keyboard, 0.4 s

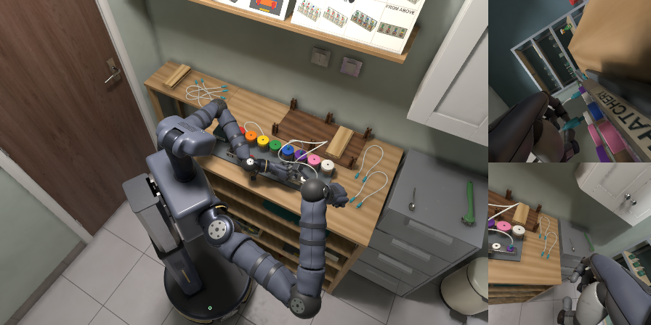R 257 975 522, 0 100 0, 86 0 51, 15, tips 17 26 107, 17 68 108, 6 44 74, -10 40 66, -21 39 59. L 209 1235 850, 83 17 52, -53 0 85, 1, tips 18 -35 106, 19 -56 107, 6 -45 63, -10 -43 56, -22 -42 51. Base. Camera 2204, -2 81 58, 100 3 0

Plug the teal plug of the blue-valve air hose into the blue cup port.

L> d1 f16 x1
